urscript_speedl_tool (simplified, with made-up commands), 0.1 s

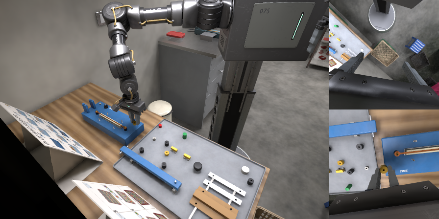R -154 604 651, 1 100 -1, -87 1 49, 21. L 536 248 601, 0 100 0, 100 0 -5, 110. Camera 714, -2 64 77, 100 2 0

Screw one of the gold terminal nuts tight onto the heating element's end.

right: speedl(in_tool([0.020, 0.073, -0.023, -0.03, -0.03, -1.87]), a=5)
right: rq_move(255)
left: speedl(in_tool([0.000, 0.000, 0.000, 0.00, 0.00, 0.00]), a=5)
left: rq_move(0)
